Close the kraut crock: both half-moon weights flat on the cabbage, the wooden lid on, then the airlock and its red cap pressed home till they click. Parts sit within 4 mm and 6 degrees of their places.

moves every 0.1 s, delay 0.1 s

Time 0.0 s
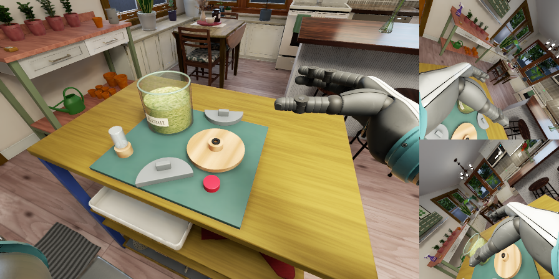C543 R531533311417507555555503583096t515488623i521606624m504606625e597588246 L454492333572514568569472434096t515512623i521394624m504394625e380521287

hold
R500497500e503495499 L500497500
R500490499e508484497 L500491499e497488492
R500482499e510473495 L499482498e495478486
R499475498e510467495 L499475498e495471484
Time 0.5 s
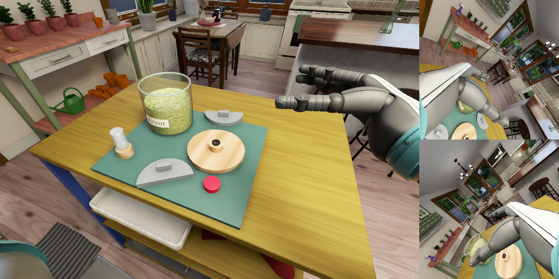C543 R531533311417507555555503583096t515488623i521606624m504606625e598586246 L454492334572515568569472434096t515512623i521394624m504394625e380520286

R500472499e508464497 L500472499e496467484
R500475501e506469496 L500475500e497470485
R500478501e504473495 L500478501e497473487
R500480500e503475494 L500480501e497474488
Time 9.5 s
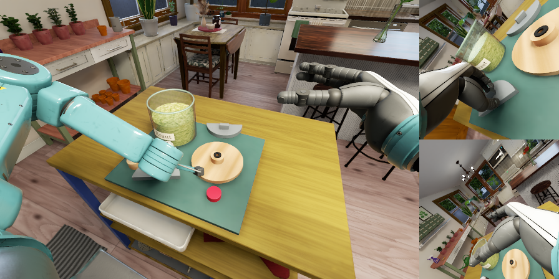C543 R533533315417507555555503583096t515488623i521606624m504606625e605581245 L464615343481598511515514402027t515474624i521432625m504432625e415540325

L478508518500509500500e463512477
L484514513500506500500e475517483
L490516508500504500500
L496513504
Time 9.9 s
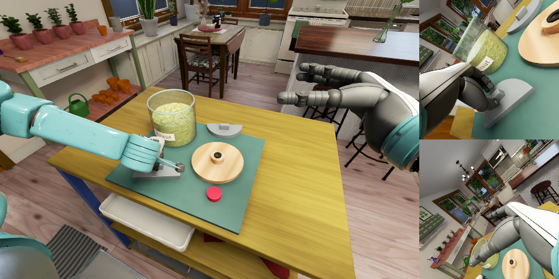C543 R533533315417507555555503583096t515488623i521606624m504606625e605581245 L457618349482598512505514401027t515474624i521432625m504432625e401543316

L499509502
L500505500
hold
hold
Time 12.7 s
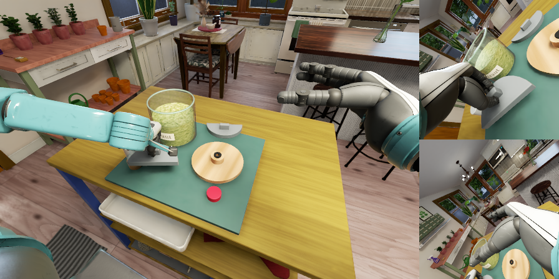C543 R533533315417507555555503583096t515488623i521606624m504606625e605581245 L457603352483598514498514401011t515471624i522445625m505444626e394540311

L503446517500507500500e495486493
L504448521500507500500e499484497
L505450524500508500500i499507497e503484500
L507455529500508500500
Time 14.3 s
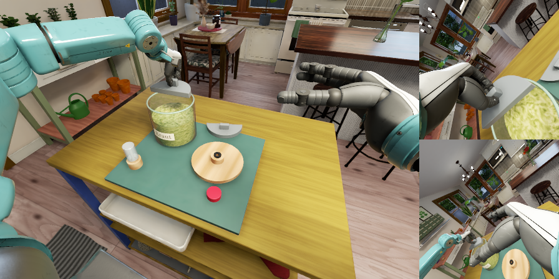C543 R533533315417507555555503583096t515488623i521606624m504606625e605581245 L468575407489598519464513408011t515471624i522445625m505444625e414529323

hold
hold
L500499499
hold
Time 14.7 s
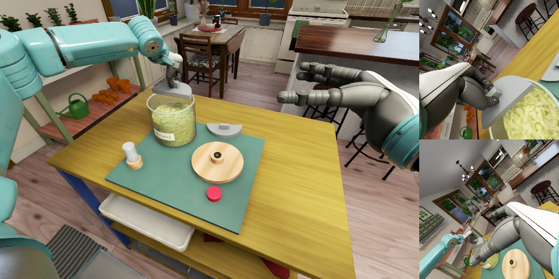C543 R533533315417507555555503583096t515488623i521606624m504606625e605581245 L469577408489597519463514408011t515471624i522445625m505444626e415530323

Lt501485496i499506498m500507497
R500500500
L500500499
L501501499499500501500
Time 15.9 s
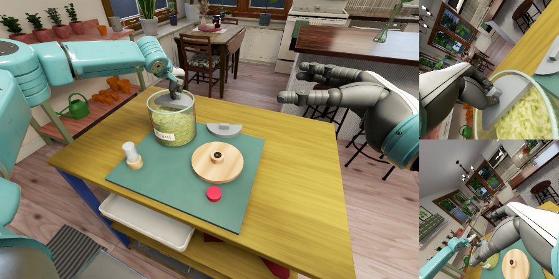C543 R533533315417507555555503583096t515488623i521606624m504606625e605581245 L469589408486597518463512408011t516470625i521444625m505445626e416534325

L501511500
L501507500
L500503500
hold
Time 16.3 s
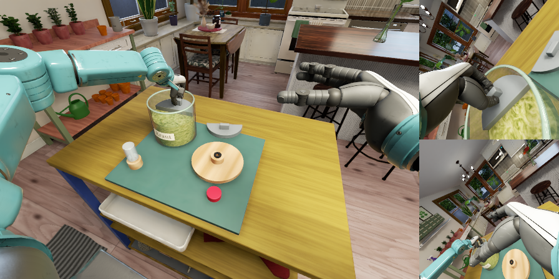C543 R533533315417507555555503583096t515488623i521606624m504606625e605581245 L469595408486597518463512408011t516470624i521444625m505445626e417537325

hold
Lt499493498i500503499m500504498
L500499500t501500500i500501500m500501500
L500497499502500499500t500501500i500499500m500499500
L500495499505500498500t500501500i500498500m500498500
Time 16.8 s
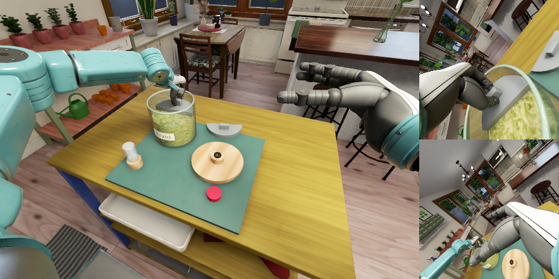C543 R533533315417507555555503583096t515488623i521606624m504606625e605581245 L469595408486597518463512408013t516472625i521443626m505444626e417537325

L499489499t500501500i500498500m500498500
L500485500t500502500i500497500m500497500
L501485500t500507500i500489500m500489500
L501487500t499509500i500486500m500488499
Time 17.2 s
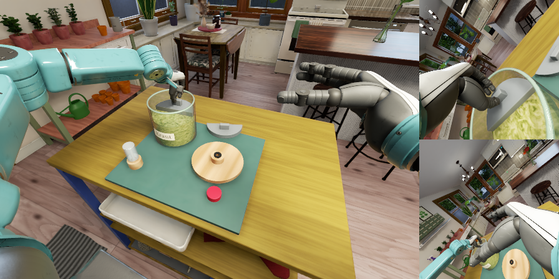C543 R533533315417507555555503583096t515488623i521606624m504606625e605581245 L469591408488597523463517409017t516473625i521441626m505441626e415536324

L505485499499500499500t499506500m500489500
L512482499498499498500t500501500m500494500e507489501
L521481498497497497500
L530483498495496495500
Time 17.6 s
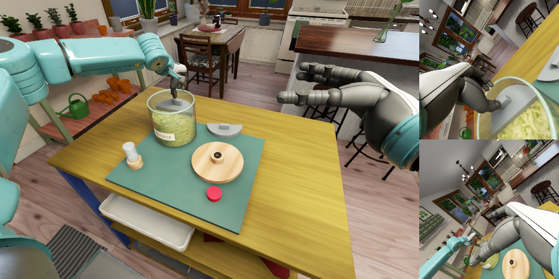C543 R533533315417507555555503583096t515488623i521606624m504606625e605581245 L473584408490597521464516408038t515480625i521427626m504428626e416533324

L538493497493495493500
L543503497492495492500
L543514497492494491500
L541522497493493490500
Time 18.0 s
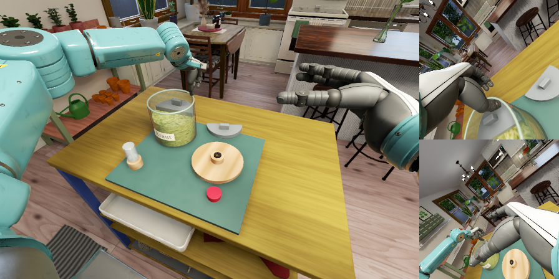C543 R533533315417507555555503583096t515488623i521606624m504606625e605581245 L489582406499599510472509404037t515479625i521427626m504427626e427531328

L538530497493493490500
L536536497493493490500
L533538497493493490500
L530536497494494491500
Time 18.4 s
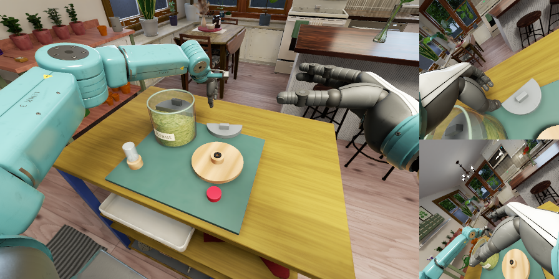C543 R533533315417507555555503583096t515488623i521606624m504606625e605581245 L505595404512599500483502401037t515479625i521427626m504427626e440537331

L525531498496495492500
L519526498497496494500
L511518499498497496500
L506511500
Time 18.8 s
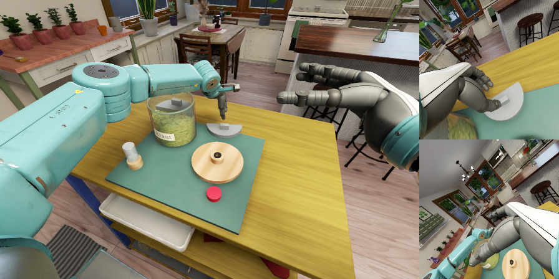C543 R533533315417507555555503583096t515488623i521606624m504606625e605581245 L515607403522597494490497401037t515479625i521427626m504427626e449546331

L503505500500499499500
hold
hold
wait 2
L499504500t500495500i500504500m500504500
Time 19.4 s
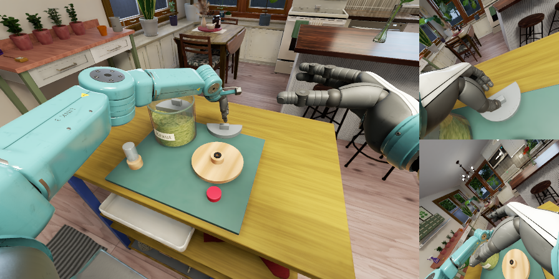C543 R533533315417507555555503583096t515488623i521606624m504606625e605581245 L516609403524597494491496400037t515479625i521427626m504427626e451548331

L500509500t500495499i500503499m500502499
L500516500t500491498i500506499m500503499
L500521500t500498500i500502500
L500522500t500495500i500504500m500502500
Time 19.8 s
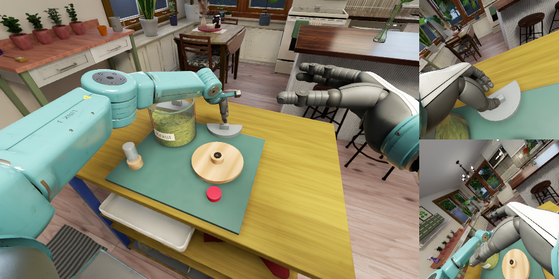C543 R533533315417507555555503583096t515488623i521606624m504606625e605581245 L516612403524597494491496400030t515475624i521430625m505430625e452550331

L500519500t500492498i500505498m500503499
L501514500t500502500i500499500m500501500
L500509500t500505501
L500505500t499507501
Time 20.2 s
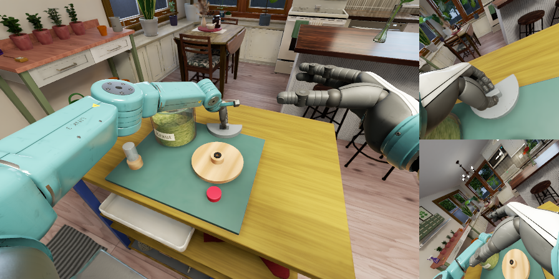C543 R533533315417507555555503583096t515488623i521606624m504606625e605581245 L516620403524597494491496400019t516468623i521436624m505433624e454554330

Lt500503501
Lt500501500
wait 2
Lt500495500i500504500m500504500
hold
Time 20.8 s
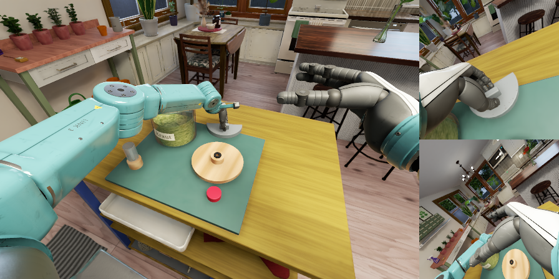C543 R533533315417507555555503583096t515488623i521606624m504606625e605581245 L516622403524597494491496400028t515475624i521432625m505432625e454555330

Lt500495500i500505500m500504500
Lt500496500i500505500m500504500
Lt500496500i500505500m500504500
Lt500496500i500505500m500504500
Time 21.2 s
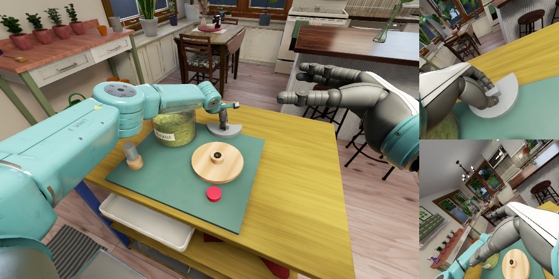C543 R533533315417507555555503583096t515488623i521606624m504606625e605581245 L516622403524597494491496400017t515469624i521438625m505437625e454555330

Lt500501500i500503500m500504500
Lt500496499i500503499m500500499
Lt501490497i499505498m500501499
Lt501485495i499507497m500502498
L500498500t501487496
L500494500t501487496i500508497m500504499
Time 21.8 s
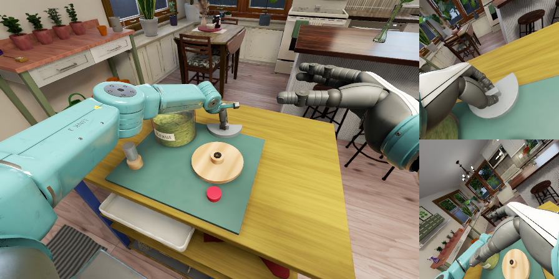C543 R533533315417507555555503583096t515488623i521606624m504606625e605581245 L516622403524597494491496400012t515467624i521441625m505439625e454555330

L500486501500501500500
L499476500
L498465499500502500500
L496455499500503500500
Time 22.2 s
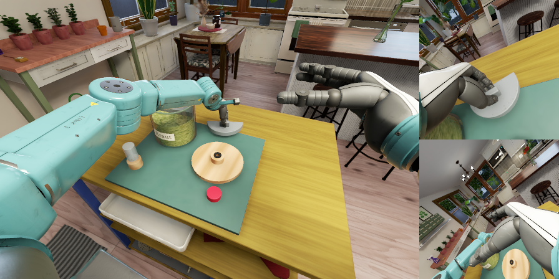C543 R533533315417507555555503583096t515488623i521606624m504606625e605581245 L516617403524597494490496401011t515466624i521441625m504439625e452552330

L495449499500504500500
L493446499500504500500
L490446498500505500500
L485446497500505500500
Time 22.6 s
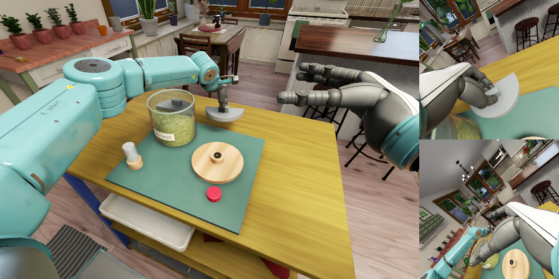C543 R533533315417507555555503583096t515488623i521606624m504606625e605581245 L514597403523597493486497401011t515466624i521441625m504439625e446542331

L481448496500505500500e479475497
L477450495500505500500e479476496
L473455494499506500500e476482494
L468463493499506500500e473486493
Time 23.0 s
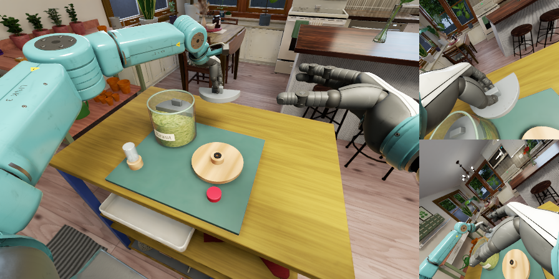C543 R533534315417507555555503583096t515488623i521606624m504606625e605581245 L507576401523597492478497402011t515466624i521441625m504439625e438532330

L462472493500505500500
L456485491500505500500
L453496490500505500500
L451507489499505500500
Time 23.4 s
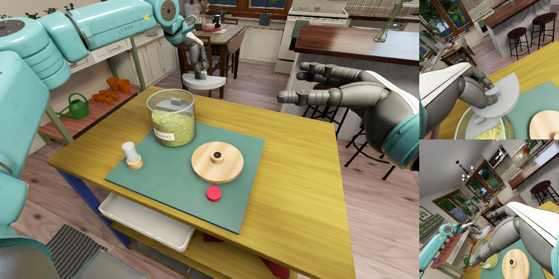C543 R533533315417507555555503583096t515488623i521606624m504606625e605581245 L493564398522597490472497404011t515466624i521441625m504439625e424528326

L452514490499504500500
L455518491499503500500t503488497m500505498
L462519492500503500500
L470518493
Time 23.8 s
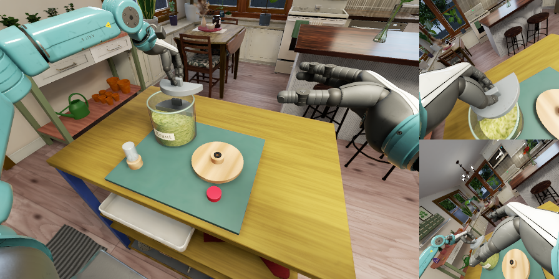C543 R533533315417507555555503583096t515488623i521606624m504606625e605581245 L471569394522597488465496406011t515466624i521441625m504439625e408533320

L481514495500502500500
L490510498
L496505499
hold
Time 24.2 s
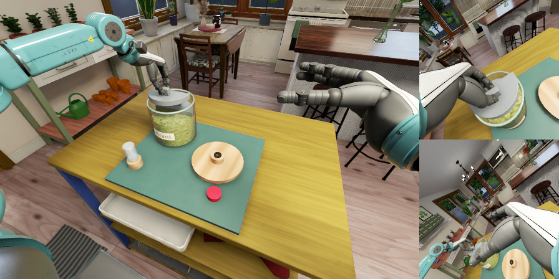C543 R533533315417507555555503583096t515488623i521606624m504606625e605581245 L462576392521597488463497407011t516466624i521441625m504440625e401536316

hold
L500499500
hold
hold
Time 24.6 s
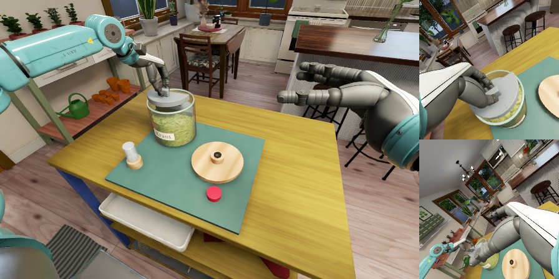C543 R533533315417507555555503583096t515488623i521606624m504606625e605581245 L462576392521597488463497407011t516466624i521441625m504440625e401536316

L501500499t501488496
L501501499500499501500
L501504498501499502500
L501508498502499502500
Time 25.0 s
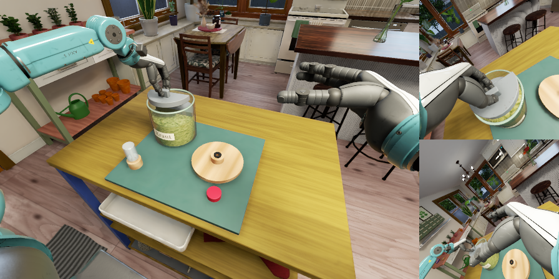C543 R533533315417507555555503583096t515488623i521606624m504606625e605581245 L462577392521597488463496407011t516466624i521441625m504440625e401537316

L500513498501499501500
L500517499
L500520499
L500522499
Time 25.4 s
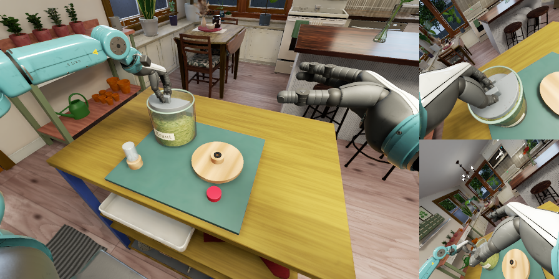C543 R533533315417507555555503583096t515488623i521606624m504606625e605581245 L462583391519598489464497407011t516466624i521441625m504440625e400538316

L500521500
L500519500
L500515500
L500512499
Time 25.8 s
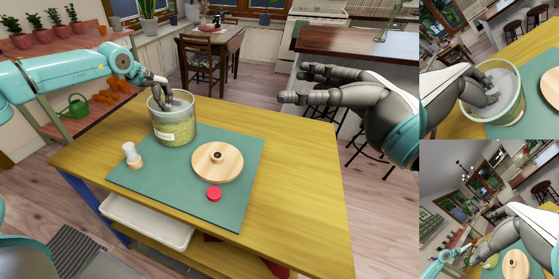C543 R533533315417507555555503583096t515488623i521606624m504606625e605581245 L462592391519598489464497407011t516466624i521441625m504440625e400541316

L500508500
L500505500
hold
hold
Lt500491497i499506498m500503498
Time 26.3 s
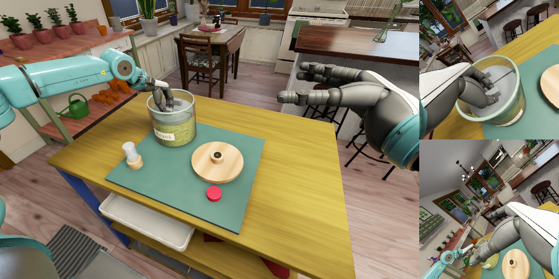C543 R533533315417507555555503583096t515488623i521606624m504606625e605581245 L462595391519598490464497407012t515467624i521441625m504440625e400542316

L500500500t500497499i500502499m500501499
L500498500t500501500i500499500m500499500
L500495500t500501500i500499500m500499500e500494500
L500489500t500502500i500498500m500498500
L500485499t500502500i500498500m500497500
L500485499500499500500t500505500i500494500m500494500
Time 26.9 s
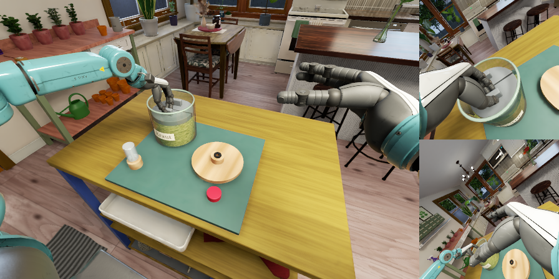C543 R533533315417507555555503583096t515488623i521606624m504606625e605581245 L462592391519598490464497407016t515469624i521438625m504438625e400541316

L502485499t500510500i500489500m500489500
L508483495500497499500t500514500i500485500m500485500
L515479489500493498500t500517500i500483500m500484501
L524478481500489496500t500515500i500485500m500486500
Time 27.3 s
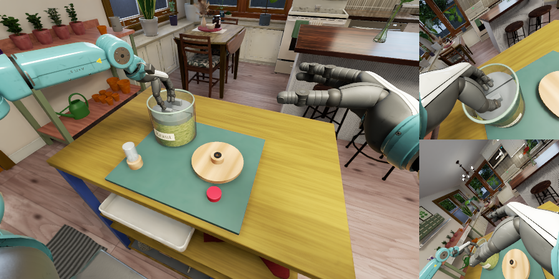C543 R533533315417507555555503583096t515488623i521606624m504606625e605581245 L464585390521597490468498405042t515481625i521425625m504424625e400539315

L532479476500485494500m500491500
L538486471500482492500
L542495468501479491500
L543507467502478491500
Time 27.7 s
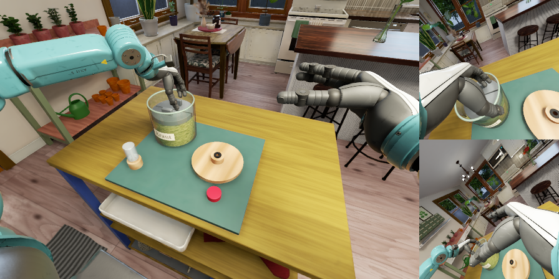C543 R533533315417507555555503583096t515488623i521606624m504606625e605581245 L476578381529596496486500401065t515493625i521413625m504413625e399536315

L542517469502477491500
L538527472502477491500e529505519
L534535474503478491500
L529541477504480492500
